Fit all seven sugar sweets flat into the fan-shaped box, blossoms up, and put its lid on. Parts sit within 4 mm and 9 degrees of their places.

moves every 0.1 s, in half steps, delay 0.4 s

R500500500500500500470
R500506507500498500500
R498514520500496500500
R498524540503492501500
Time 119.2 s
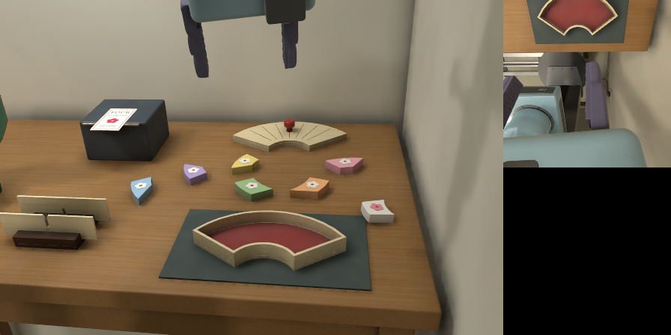C528 R505536373503594533600495505072e447455308

R496536558504488502500
R497548574504482502500
R495556586505478501500
R490560591506474503500
R490562591507472505500
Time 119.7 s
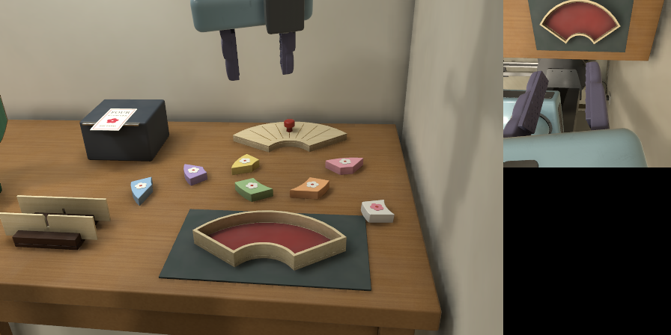C528 R504540380501594534599495510042e450456311

R494568589507472505500
R495572586507470505500
R492578578507472505500
R494584569507474505500e573562557
R496582553505478504500e567562547
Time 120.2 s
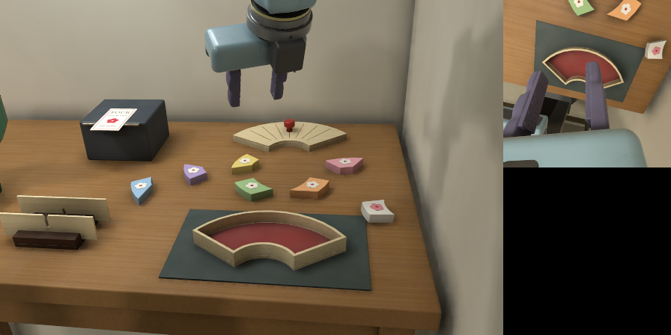C528 R502554401491592537596498529042e465462328

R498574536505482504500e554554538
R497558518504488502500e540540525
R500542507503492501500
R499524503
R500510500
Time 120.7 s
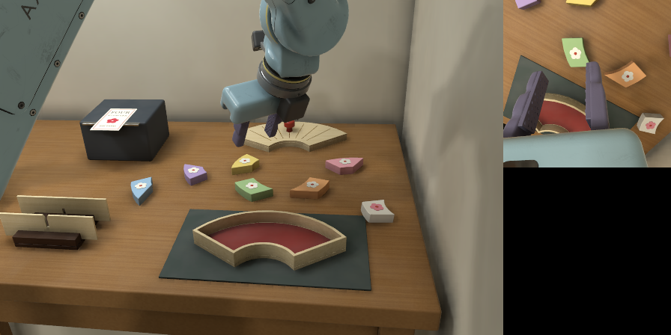C528 R500578422476589538584500554042e484478346

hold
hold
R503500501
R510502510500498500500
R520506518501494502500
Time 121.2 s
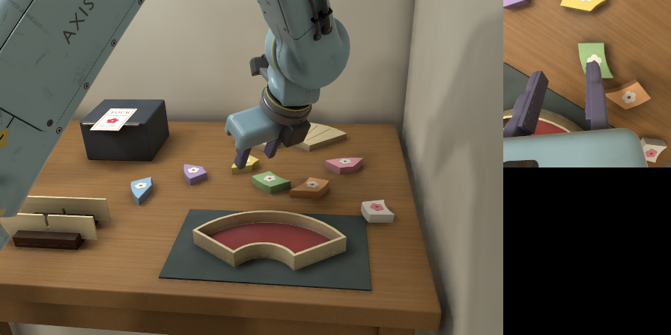C528 R499586424473589538582500558042e490485350

R529512527501490502500
R536514530501490502500
R529516527501490502500
R520516518
R509510508
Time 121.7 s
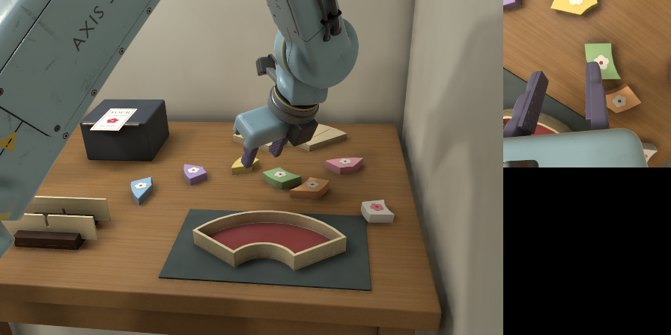C528 R502587426471588537580500560042e492487351

hold
hold
R497506499502498499500
R494514497
R494518497
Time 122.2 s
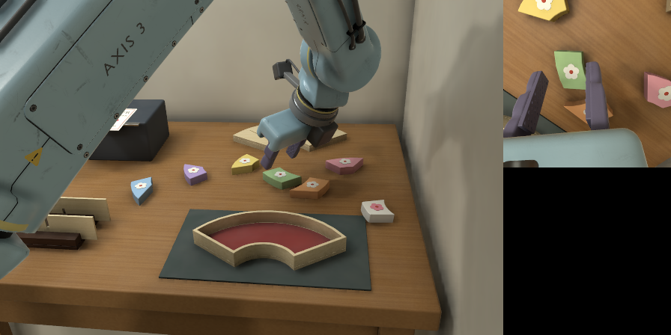C528 R508591432469588536576501565042e496495356

R496518498
R497518499
R499516498
R499510498
R499504498500500500487
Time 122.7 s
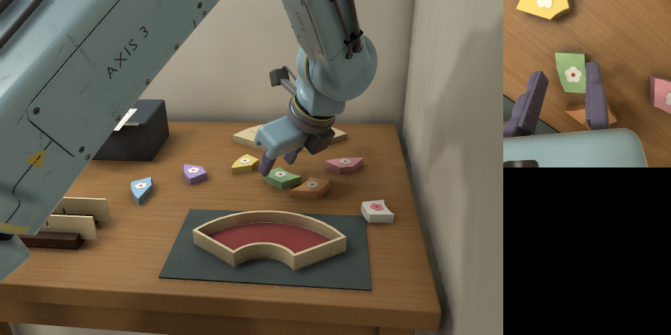C528 R507593431469588536576500566042e497496356

hold
hold
hold
R500498500
R500484500500500500497
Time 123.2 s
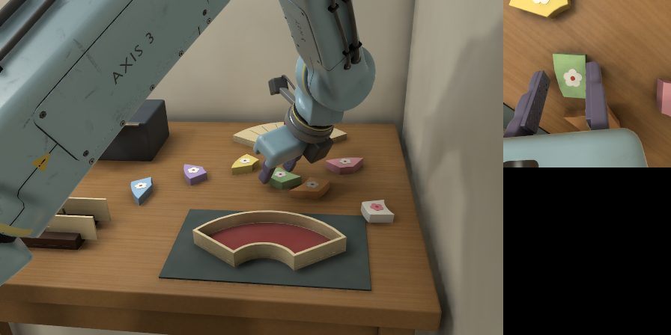C528 R507596431469588536576500566036e498497357

R500470496500494500500
R497464483500470500500
R497466471500446500500
R500474463500434500500
R499482459500430500500
R499490454500428500500e523518491
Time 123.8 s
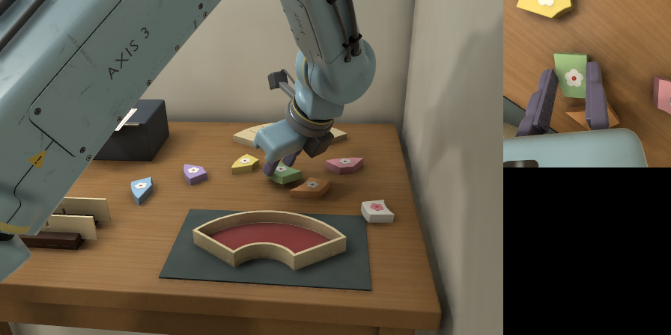C528 R506593430468588536574500567031e497495356

R497496455500428500500
R500498456500426500500
R500500461500426500500
R502500460500428500500
R502500460500428500500
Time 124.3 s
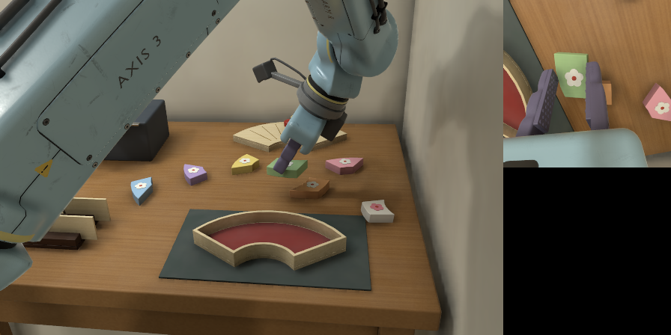C528 R506586420454588512524499597031e501497352

R503502461500426500500
R504502463499426498500
R503502461499426498500e491492505
R504500463499428498500e490488499
R507500464500428500500
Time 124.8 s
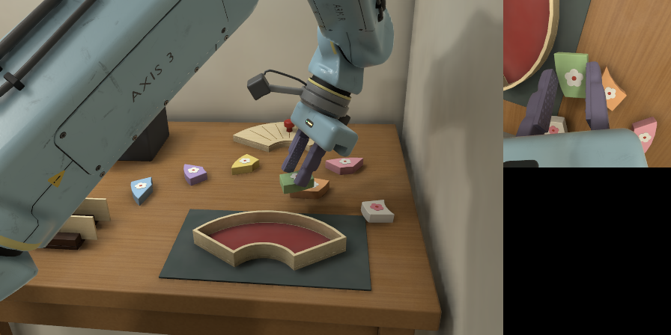C528 R507586409457588480457499590031e503500354

R507500464500428500500
R507498464500428500500
R507500464499430498500
R508500463499428498500
R508500463500428500500e485466474
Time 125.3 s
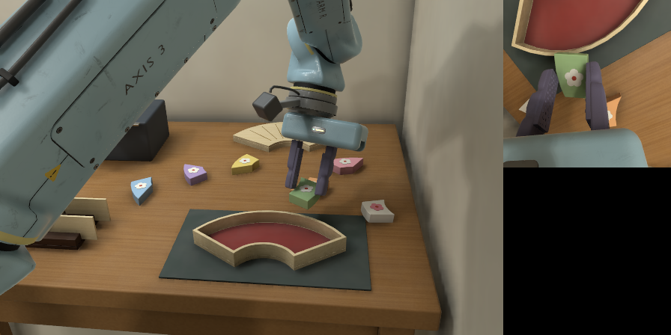C528 R509587398480588457409500541031e500497355

R507500461502428499500e488464468
R507500461502432499500e485464467
R504502467500446500500
R503506477500464500500
R503506489500482500500
